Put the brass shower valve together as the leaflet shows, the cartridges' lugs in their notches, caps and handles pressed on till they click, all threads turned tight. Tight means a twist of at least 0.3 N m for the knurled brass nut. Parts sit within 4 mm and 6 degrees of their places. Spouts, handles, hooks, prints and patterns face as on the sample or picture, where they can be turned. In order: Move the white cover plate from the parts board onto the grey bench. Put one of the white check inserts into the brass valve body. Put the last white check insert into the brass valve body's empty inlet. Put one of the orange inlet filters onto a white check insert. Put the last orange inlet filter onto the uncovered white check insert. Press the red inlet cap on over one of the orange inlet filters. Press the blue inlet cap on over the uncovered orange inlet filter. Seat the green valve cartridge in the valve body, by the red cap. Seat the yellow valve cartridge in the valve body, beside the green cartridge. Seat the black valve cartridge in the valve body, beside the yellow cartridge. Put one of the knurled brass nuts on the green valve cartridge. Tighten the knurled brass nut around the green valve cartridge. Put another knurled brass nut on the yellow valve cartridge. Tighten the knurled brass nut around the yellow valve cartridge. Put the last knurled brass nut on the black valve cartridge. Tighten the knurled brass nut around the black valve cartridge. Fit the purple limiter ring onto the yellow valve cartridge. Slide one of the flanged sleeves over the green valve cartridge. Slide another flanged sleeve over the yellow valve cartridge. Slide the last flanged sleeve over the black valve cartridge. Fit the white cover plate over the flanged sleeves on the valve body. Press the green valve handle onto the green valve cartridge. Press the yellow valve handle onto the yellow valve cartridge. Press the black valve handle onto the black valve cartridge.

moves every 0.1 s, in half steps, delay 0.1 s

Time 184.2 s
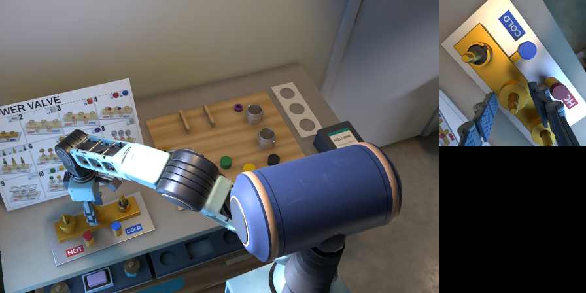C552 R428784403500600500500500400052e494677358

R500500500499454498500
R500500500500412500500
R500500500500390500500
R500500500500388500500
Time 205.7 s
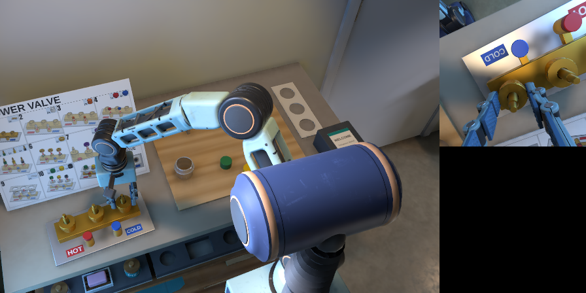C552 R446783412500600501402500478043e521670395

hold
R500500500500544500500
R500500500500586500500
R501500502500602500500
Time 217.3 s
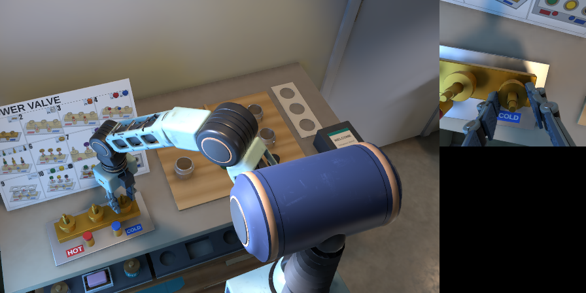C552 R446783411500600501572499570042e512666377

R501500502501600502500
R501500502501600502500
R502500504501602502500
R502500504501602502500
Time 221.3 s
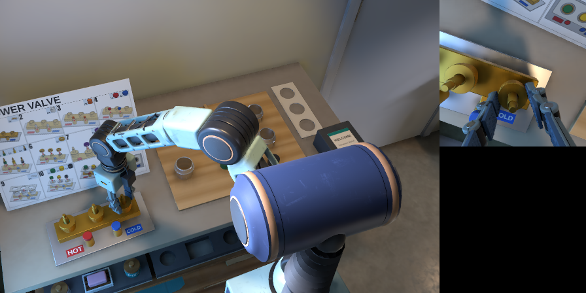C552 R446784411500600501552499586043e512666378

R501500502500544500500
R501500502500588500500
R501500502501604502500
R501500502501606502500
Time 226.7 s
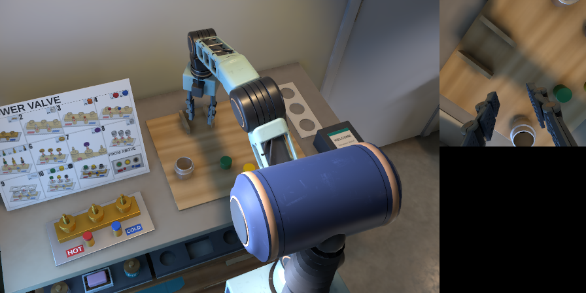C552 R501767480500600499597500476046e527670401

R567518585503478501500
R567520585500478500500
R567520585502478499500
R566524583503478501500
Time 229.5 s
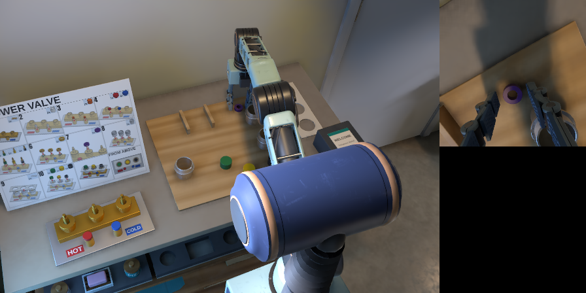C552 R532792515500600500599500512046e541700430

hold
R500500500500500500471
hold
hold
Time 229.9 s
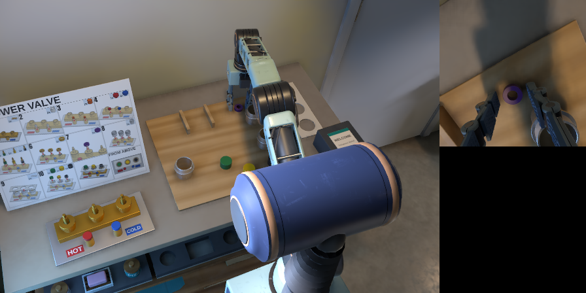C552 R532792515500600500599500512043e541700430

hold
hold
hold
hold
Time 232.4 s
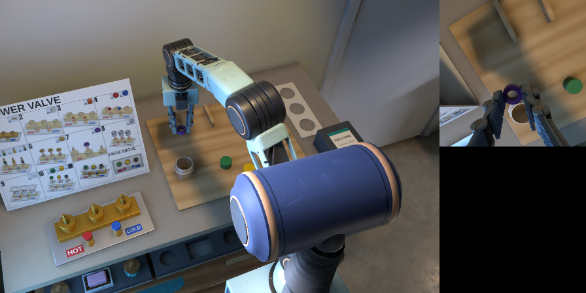C552 R483764462500600500599500512028e525665392

R427494422500498500500
R429496421
R427498422
R427498422
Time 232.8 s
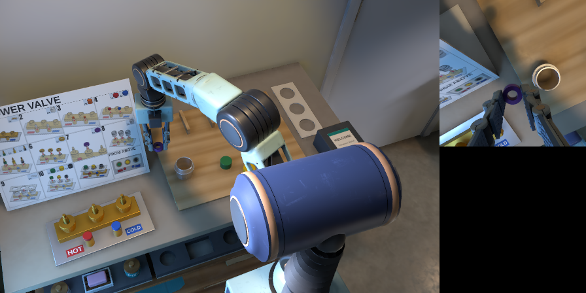C552 R467763445500600501599500513028e521663383

R427500422
R427502422
R427502422
R427502422
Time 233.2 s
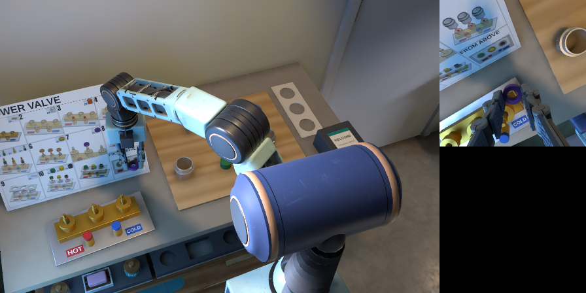C552 R451763428500600501599499513028e516663376

R426504420498498501500
R429504421
R431508425
R438514432
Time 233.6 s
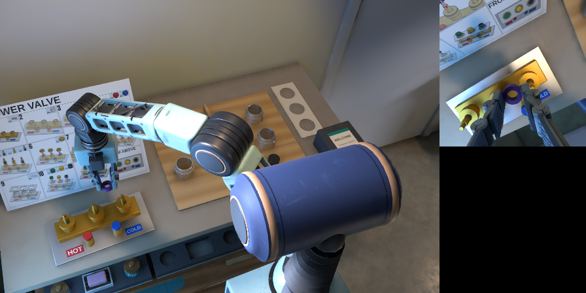C552 R435764411500600500599500514028e509666371

R459524456
R484528483
R497520497
R500506500
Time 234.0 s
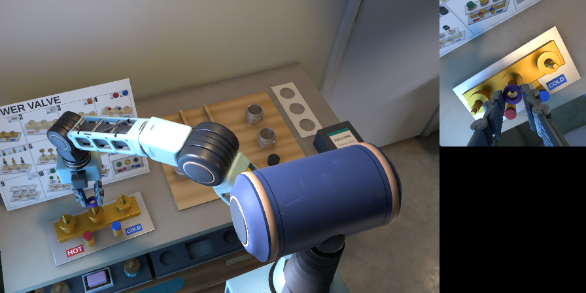C552 R428769403500600500599500514028e503670368

hold
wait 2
R500502500
R500504500
R500508500
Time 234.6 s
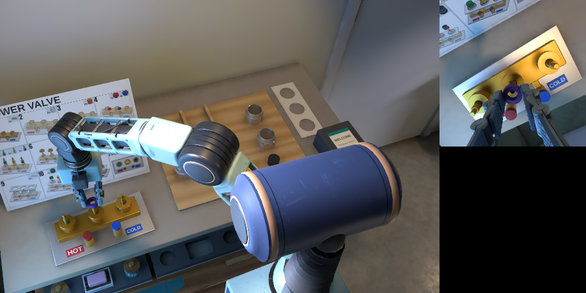C552 R428769403500600500599500514028e503670368

R500510500
R500512500
R500512500
R500512500
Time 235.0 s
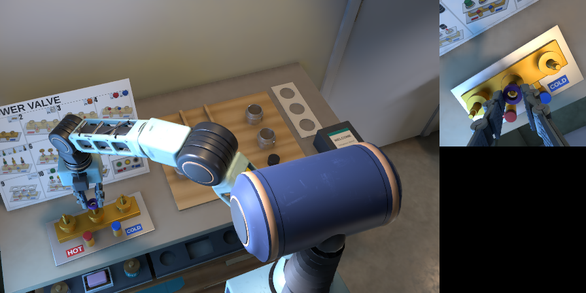C552 R428771403500600500599500514028e503670369

R500510500
R500510500
R502508499
R502508499
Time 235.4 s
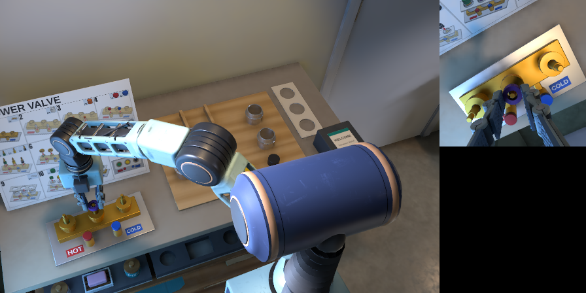C552 R428773403500600500599500514028e502671369

R500508500
R500512500
R500514500
R500516500
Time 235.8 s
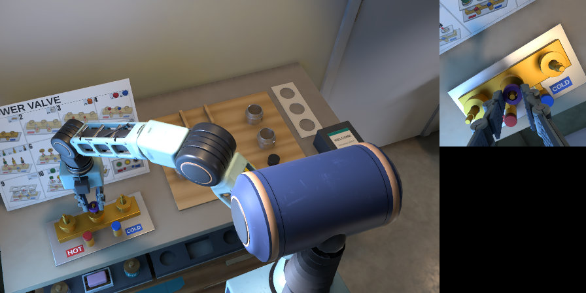C552 R428775403500600500599500514028e502671369

R500500500
hold
hold
hold
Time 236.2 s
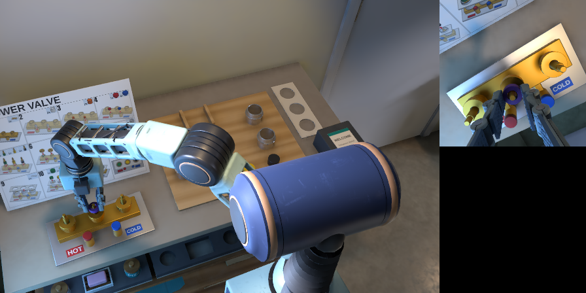C552 R428775403500600500599500514028e502672369

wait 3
R501500502
R501504502
R501508502
R501514502
R503518501
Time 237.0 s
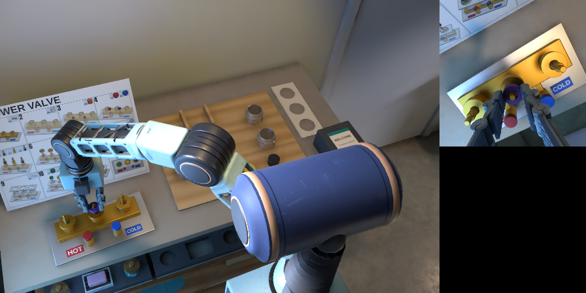C552 R428775403500600500599500514028e502672369

R503522501
R503520501
R501520502
R501522502
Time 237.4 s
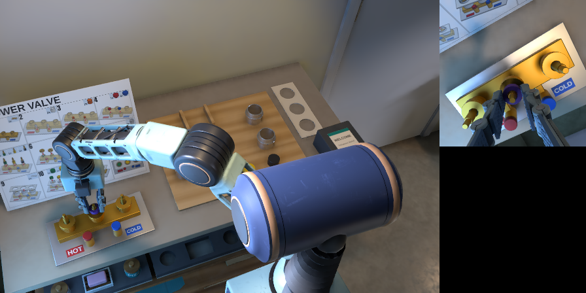C552 R428777403499600500599501514028e501672369

R503522501
R503522501
R503520501
R503520501
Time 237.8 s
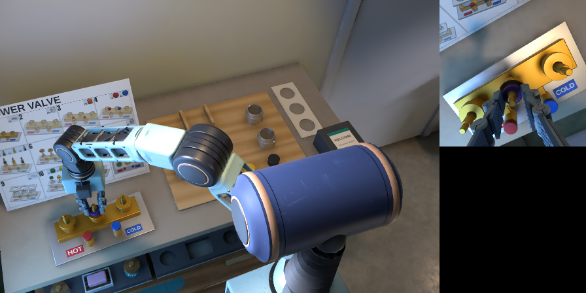C552 R428780403499600500599501514028e500673370

R503522501
R500502500
hold
hold
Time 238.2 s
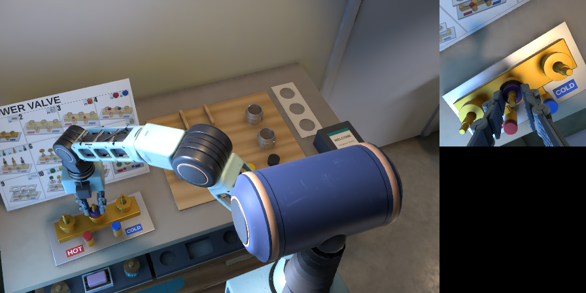C552 R428780403500600500599500514028e500673370

hold
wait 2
R503502501500500500513
hold
hold
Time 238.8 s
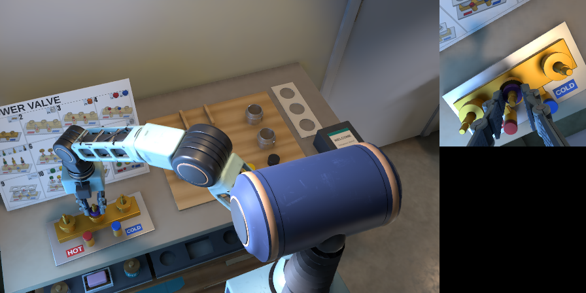C552 R428780403500600500599500514031e500673370

hold
R499492498
R499476498
R504454505
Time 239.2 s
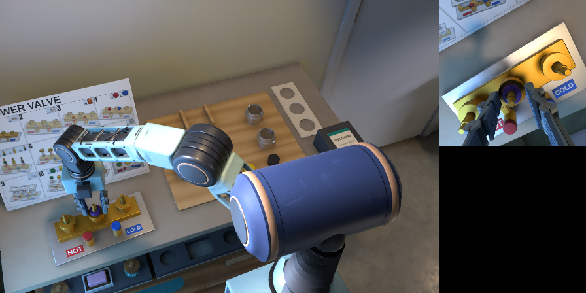C552 R428779403500600500599500514041e501673370

R517434515
R538432530500498500527
R567454548
R583478561
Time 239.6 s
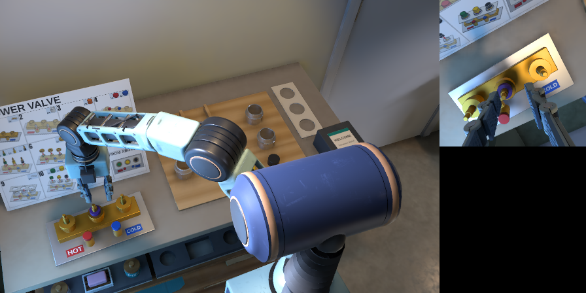C552 R434766408500600500599500515041e506667369

R589490565499498498500
R592492566
R592496566
R589500565
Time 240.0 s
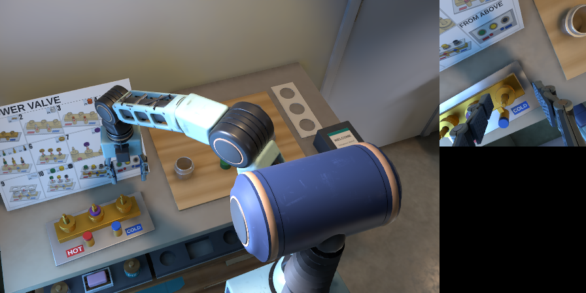C552 R454764421500600500599500516068e518661373

R590504567502498499500
R588506563
R589508565
R586518562499498498500
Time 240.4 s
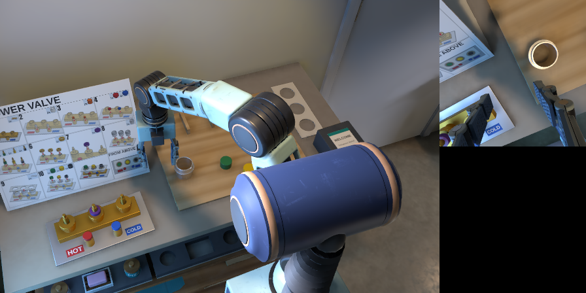C552 R473765435500600500599500517068e526657376

R575538556
R553550539
R527550519
R509534505
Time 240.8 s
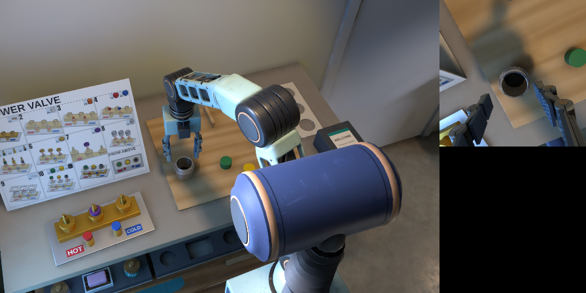C552 R487773446500600499598500518068e529658382

R502516499
hold
hold
hold
hold
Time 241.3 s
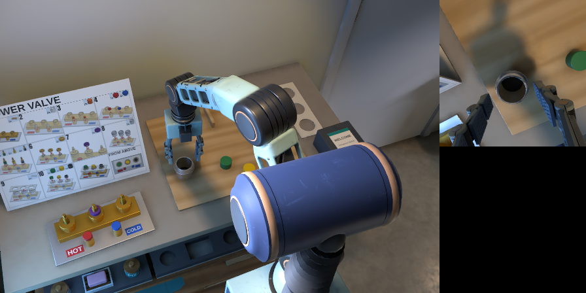C552 R488776446500600500598500518068e528659384

R500510500
R500520500
R498528501500498500500
R498530501
R499524498
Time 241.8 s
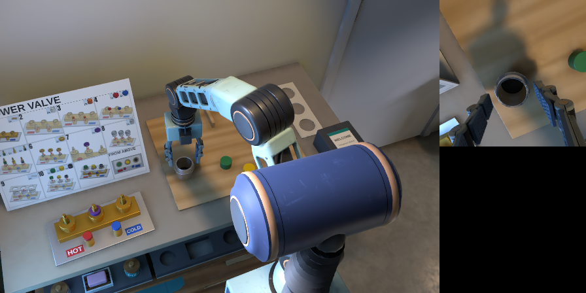C552 R488780446500600500598500518068e527661385

R500514500
R502506499
hold
R500500500
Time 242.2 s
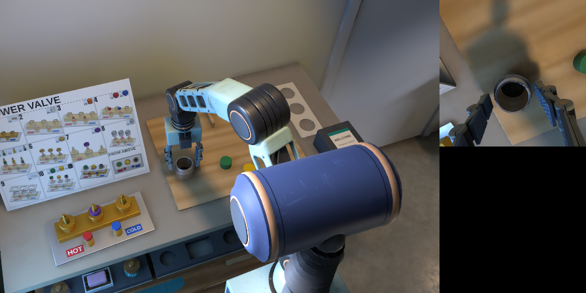C552 R488783446500600500598500519068e526662386

R500500500500500500478
hold
hold
hold
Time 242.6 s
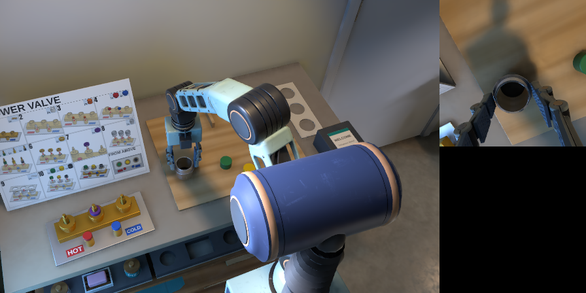C552 R488783446500600500598500519053e526662386

hold
hold
R500500500500500500493
R500500500500500500504
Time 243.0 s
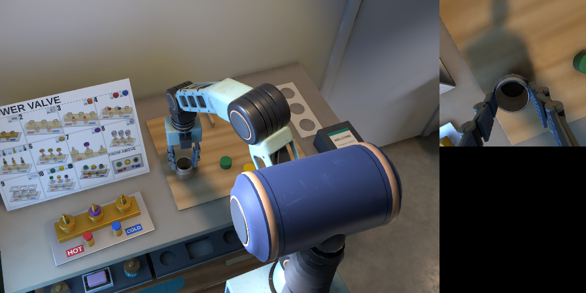C552 R488783446500600500598500519051e526662386

hold
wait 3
R500484500
R500464500
R497434499
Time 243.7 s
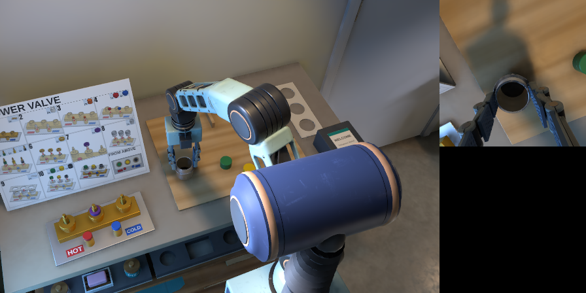C552 R488782446500600500598500519051e526661386

R494414496
R480404487
R462410476
R442430463500498500500
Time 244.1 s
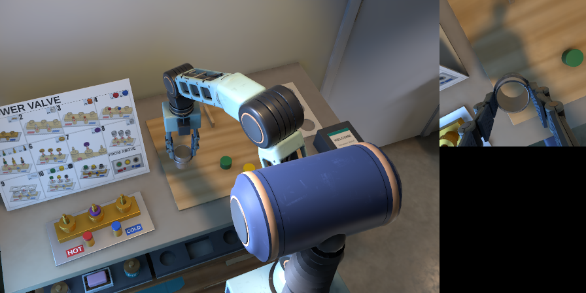C552 R486765445500600500598500519051e531657380

R424454451
R415476444
R412486443
R411492441498498501500
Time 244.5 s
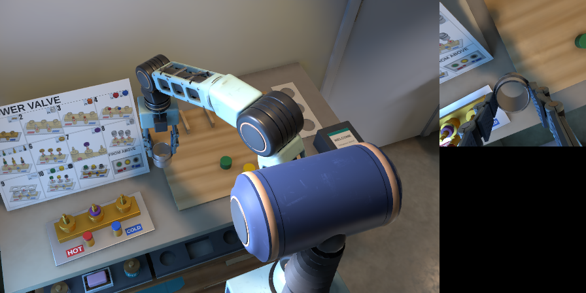C552 R471754435500600501598500519051e529656375

R409494440
R412498443500498500500
R411500441e451522485
R411502441e448526484
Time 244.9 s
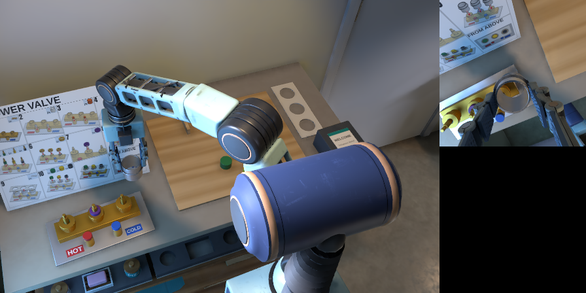C552 R451752422501600500598499520051e520660373

R411506441
R411508441499498503500
R409510442
R412512443501498502500
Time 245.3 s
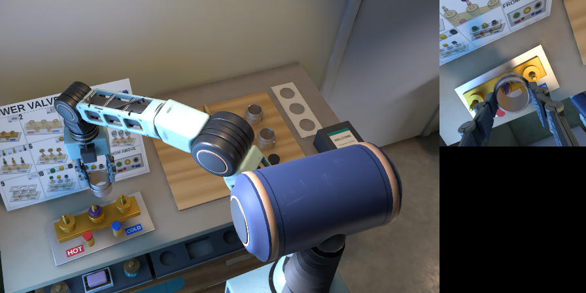C552 R432753409501600500598499521051e508666371

R414520442
R428544451500498500500
R447564465
R472562483
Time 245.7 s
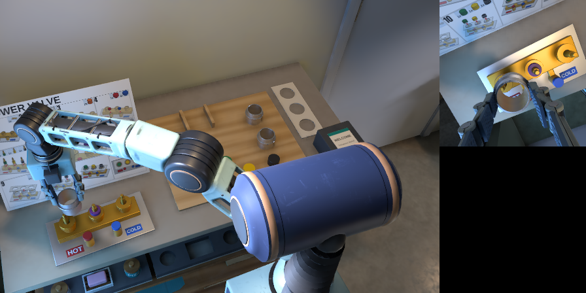C552 R414758398501600500597499522051e495678368

R489542494
R500518500
R501506502
R501500502
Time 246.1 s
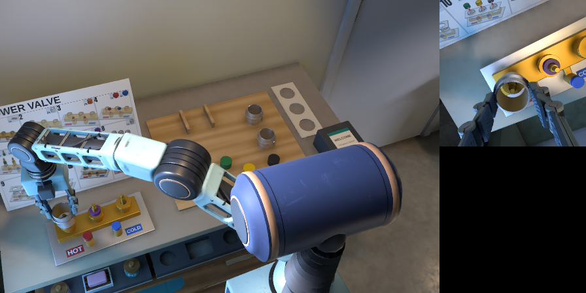C552 R410768395501600500597499523051e491682368

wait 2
R500500500
R500502500
R502506499
R502510499
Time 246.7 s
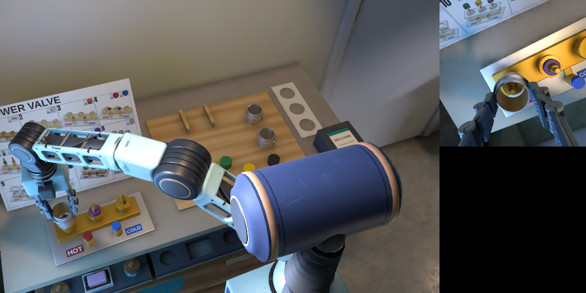C552 R410769395501600500597499522051e491682368

R500510500
R500508500
R500506500
R500506500
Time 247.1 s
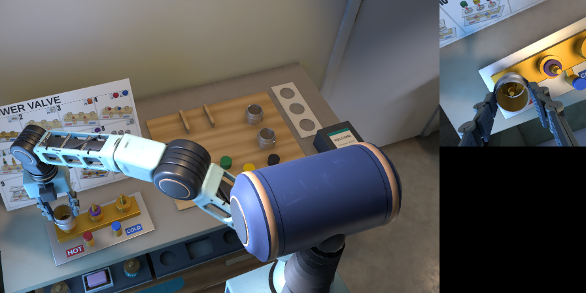C552 R410771395501600500597499522051e491683368

R500510500
R500512500
R500510500
R500510500
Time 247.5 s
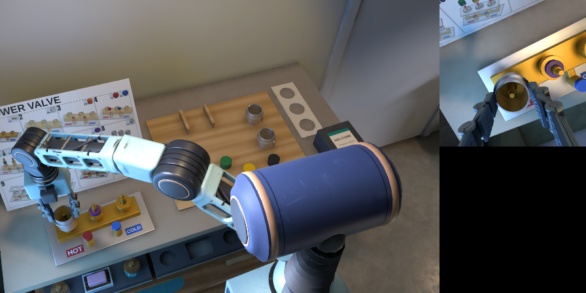C552 R410773395501600500597499522051e491683368

R500512500
R500512500
R500510500
R500510500
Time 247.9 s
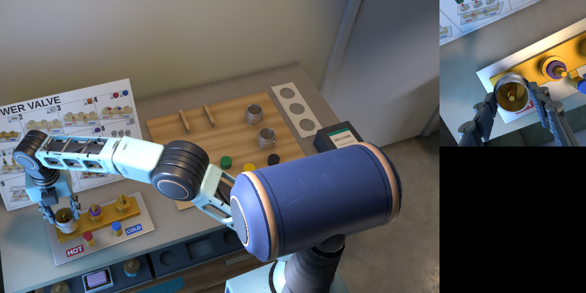C552 R410775395501600500597499522051e490684368

R500512500
R500512500
R500510500
R500506500
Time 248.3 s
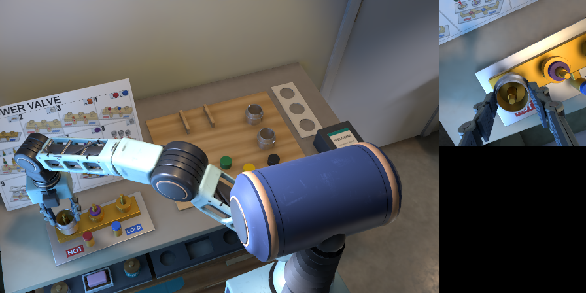C552 R410778395501600500597499522051e490684368

hold
hold
R500500500500500500512
hold
hold
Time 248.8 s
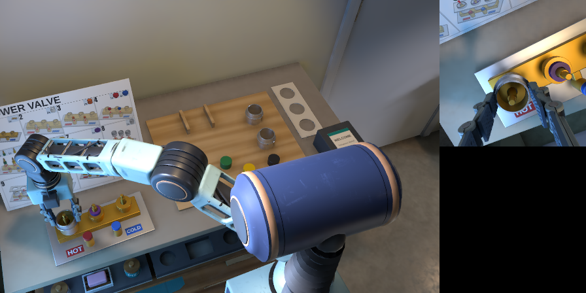C552 R410778395501600500597499522052e490685368

hold
R500498500
R503484501500498500500
R506464504500496500500
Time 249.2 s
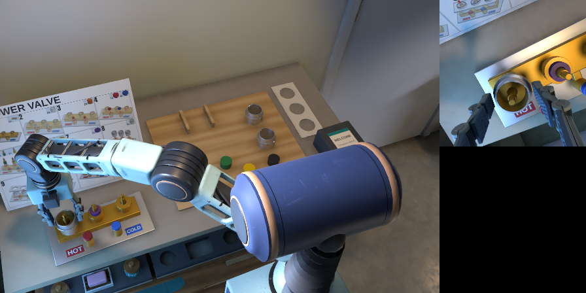C552 R410778395501600500597499522063e490685368

R526446515501490502500
R551438529500486500505
R576452543500484500500
R588480551500484500500
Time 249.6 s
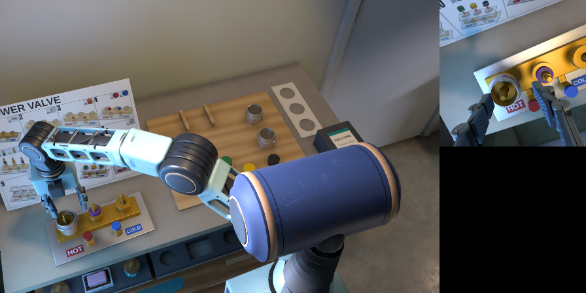C552 R416768399500600501596500529066e496677369

R595494554499486498500
R595494554499488498500
R599496557499486498500
R596496556499486498500
